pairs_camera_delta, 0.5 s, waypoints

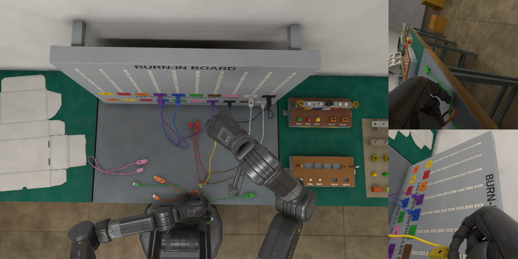R 83 -15 816, 20 -30 93, -90 -44 5, 0, tips 17 42 107, 20 51 108, 6 46 63, -10 43 55, -22 42 51. L 12 299 1234, 13 -37 92, -96 -26 3, 51, tips 11 -1 124, 15 -92 125, 6 -43 73, -10 -41 65, -22 -39 59. Base. Camera 1275, 1 -13 -99

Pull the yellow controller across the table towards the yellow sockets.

R: rotation rx=+0.0 ry=-0.1 rz=+0.1 thumb thumb_x=+2 thumb_y=+9 thumb_z=-6 index index_x=+2 index_y=-9 index_z=-5 middle middle_x=+0 middle_y=+0 middle_z=-1 ring ring_x=+0 ring_y=+0 ring_z=+0 little little_x=+0 little_y=+1 little_z=-1 | L: position x=+0 y=+2 z=+3 rotation rx=-0.2 ry=+0.0 rz=-0.1 grip=+13 thumb thumb_x=+7 thumb_y=+10 thumb_z=+0 index index_x=+1 index_y=-8 index_z=+0 middle middle_x=+0 middle_y=+0 middle_z=+1 ring ring_x=+0 ring_y=+0 ring_z=+0 little little_x=+0 little_y=+0 little_z=+1 | base forward=+0 left=+0 turn_left=+0.0
